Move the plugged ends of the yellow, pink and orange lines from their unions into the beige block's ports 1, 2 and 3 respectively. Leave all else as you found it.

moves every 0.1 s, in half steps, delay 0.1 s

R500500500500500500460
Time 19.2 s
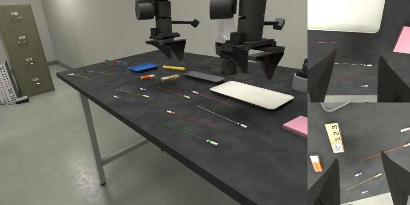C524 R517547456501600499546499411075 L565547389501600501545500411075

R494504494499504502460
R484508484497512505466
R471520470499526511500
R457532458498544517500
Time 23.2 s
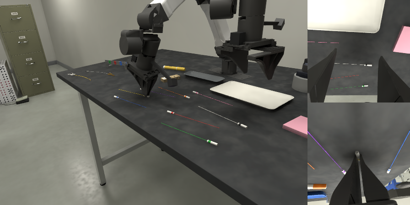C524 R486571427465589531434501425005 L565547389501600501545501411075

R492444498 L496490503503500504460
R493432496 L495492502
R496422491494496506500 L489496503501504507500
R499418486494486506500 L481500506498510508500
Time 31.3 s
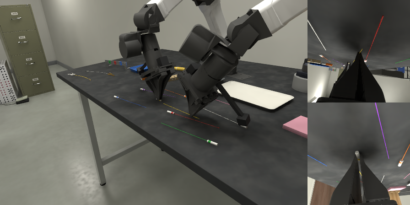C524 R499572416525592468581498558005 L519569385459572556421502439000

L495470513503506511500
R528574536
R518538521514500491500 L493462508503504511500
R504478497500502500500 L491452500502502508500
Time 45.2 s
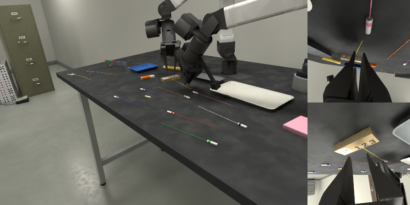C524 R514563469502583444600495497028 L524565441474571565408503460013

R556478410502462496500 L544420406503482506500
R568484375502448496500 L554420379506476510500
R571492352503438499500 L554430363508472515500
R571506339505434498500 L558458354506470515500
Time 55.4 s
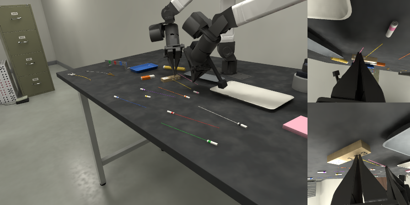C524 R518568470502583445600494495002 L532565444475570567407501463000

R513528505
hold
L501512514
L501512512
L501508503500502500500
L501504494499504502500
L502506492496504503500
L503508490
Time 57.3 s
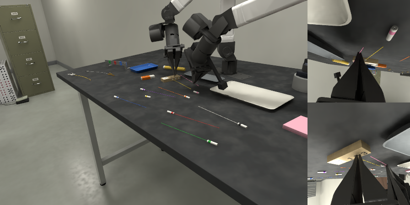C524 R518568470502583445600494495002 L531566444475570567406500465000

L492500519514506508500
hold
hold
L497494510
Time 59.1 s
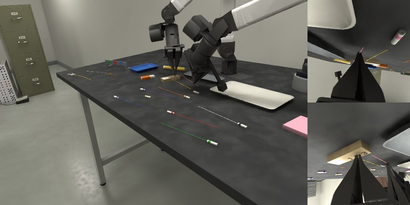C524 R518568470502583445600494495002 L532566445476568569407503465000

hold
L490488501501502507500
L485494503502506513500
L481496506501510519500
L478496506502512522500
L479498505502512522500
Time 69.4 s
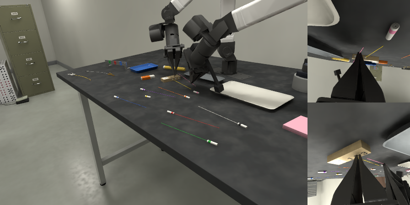C524 R518568470502583444600494495002 L530567445473567570406499465000

L505480496499496493500
L502480496
hold
hold
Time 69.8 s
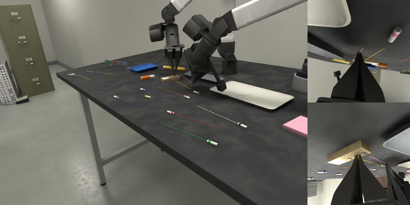C524 R518568470502583444600494495002 L531566444475568569407502464000

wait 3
L490470493501494503500
L486460483500492504500
L481450476500488504500
L479448468497486505500
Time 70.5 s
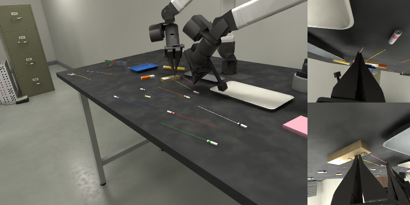C524 R518568470502583444600494495002 L532567444475569568407502464000

L477474463492488502500
L477500463489490499500
L479512471492494498500
L482514483495498497500
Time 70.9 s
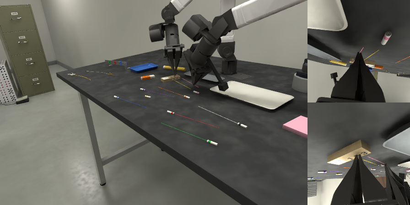C524 R518568470502583444600494495002 L530566440473571565408502460000

L488522496495498497500
L494530506
L499536506494498494500
L500536504
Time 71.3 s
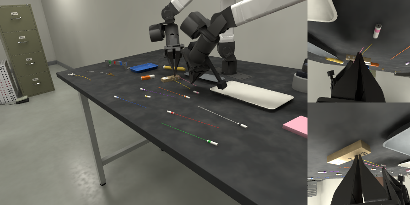C524 R518568470502583444600494495002 L529565440472571565408501460000

L499530502
hold
hold
hold
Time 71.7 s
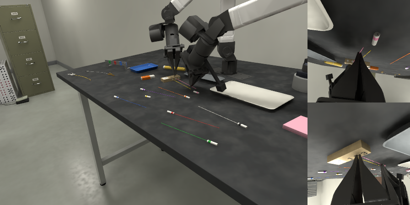C524 R518568470502583444600494495002 L529568441473572564409502460000

L500518500
hold
L500518500
L501506498496500498500
L502496496497502501500
L503494495497504501500
L503494495
L503494495
L503494495
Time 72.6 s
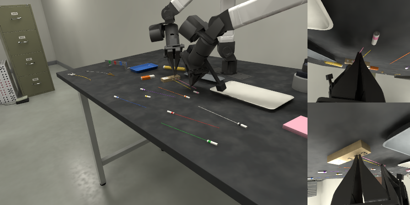C524 R518568470502583444600494495002 L529567440474572564408502460000

hold
L503494495497502501500
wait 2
L502494496498500499500
L502492496
L503492495
L503492495
L503492495498500499500
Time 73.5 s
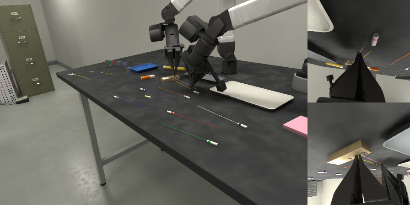C524 R518568470502583444600494495002 L529568440474573563408502460000

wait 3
L502492496
L501492498500500500500
hold
hold
L500490500502498501500
L497488501503496499500
hold
hold
L497486501503496499500
hold
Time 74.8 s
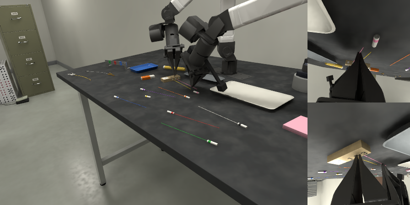C524 R518568470502583444600494495002 L529568439475573563409503460000

L496486503
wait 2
L496492507506498501500
L493498512510500503500
L491500516513500505500
L492504519515500506500
L495506518
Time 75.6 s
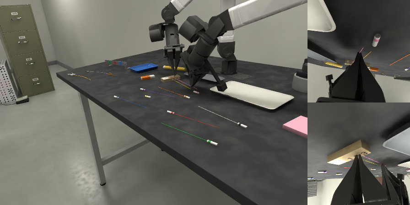C524 R518568470502583444600494495002 L528568440473572564409503459000

L496500516512500502500
hold
hold
hold
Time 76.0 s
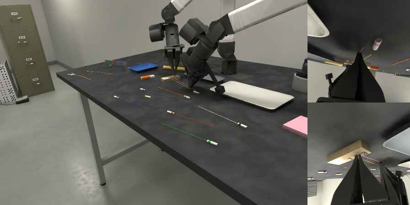C524 R518568470502583444600494495002 L528569442472569566409503459000

L499496502503504504500
L496498498501506507500
L494498499499508511500
L494498499498510512500
L493498501500510513500
L491496500500510513500
hold
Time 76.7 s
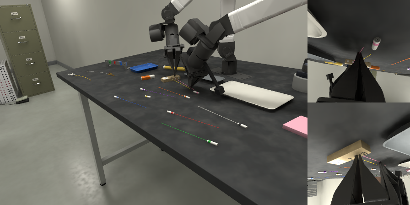C524 R518568470502583444600494495002 L528569441472569567408501461000

hold
hold
L497500510498502504500
L499504518498498499500
L500500525
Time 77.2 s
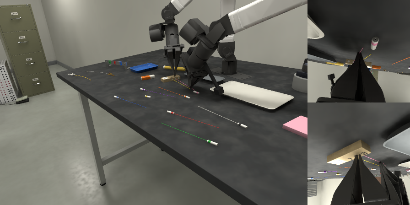C524 R518568470502583444600494495002 L528569442473569567407500463000

L497494530
L497490539500498500500
L496484546
L495480552506502506500
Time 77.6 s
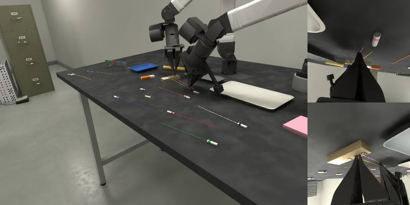C524 R518568470502583444600494495002 L528568443473571565408500461000

L495474556510504510500
L494476553
L496480546510504510500
L498498521504502502500
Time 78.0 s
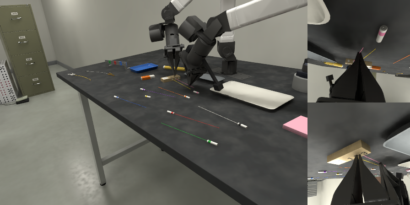C524 R518568470502583444600494495002 L528568444472572564408500460000

L499516497497498496500
L500518496
L499516497
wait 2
R503514506504500497500 L497502501500500500513
R495498509502498501500 L496490503502500501500
R494484506501500503500 L496488503504500502500
R493470505500500504500
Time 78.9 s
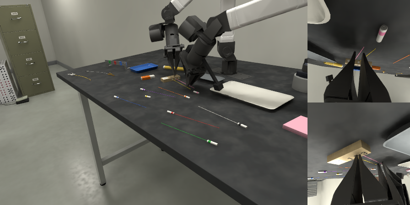C524 R518568470502583444600494494002 L527568444472572563408500460013

R492468502
R492468502501498507500 L498488504
hold
hold
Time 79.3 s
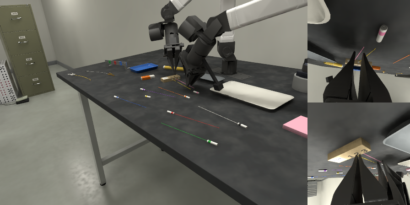C524 R517566470502583444600494494002 L527568444472572563408500460013

R496482500500500504526 L501480507
R496480500 L503468511504502502500
R494476499499502502500 L503444511504502505500
R495472497499506502500 L501420507506502506500
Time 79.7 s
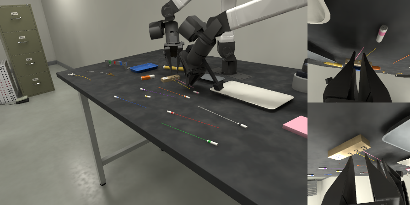C524 R518565470502583444600494494028 L527568444472572563408500460013

R499474490501514503500 L503416490504502505500
R502480479502526501500 L506420472504500502500
R507484463505550503500 L511422451504498505500
R509490446508572502500 L514426432505498507500
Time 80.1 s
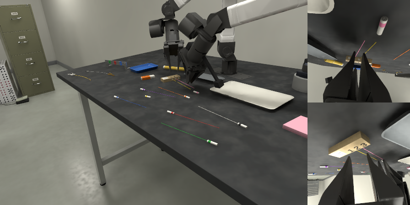C524 R517563470499583445599495490028 L528564443472572563408500460013

R509496430508596502500 L523442408506496506500
R499496422508616502500 L521458393505494507500
R486492420507634504500 L521468391505494507500
R477490417504644505500 L524474393505494507500
